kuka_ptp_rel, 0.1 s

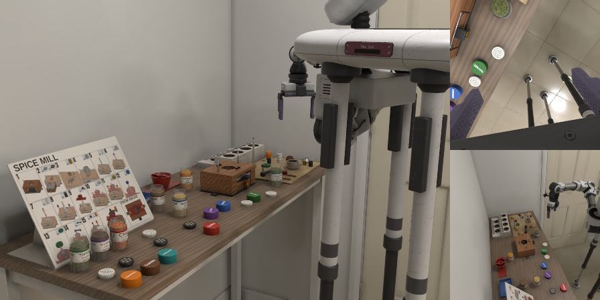R joints 95 108 -61 126 -59 101 -114, 538 -144 299, 2 -1 -100, -45 -89 0, 110. Torso joints 690. Base. Camera -771 1249 620, 76 -61 -23, -63 -78 0

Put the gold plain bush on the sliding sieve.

PTP_REL {A1 0.27, A2 -0.02, A3 0.23, A4 0.08, A5 0.10, A6 0.00, A7 0.25}
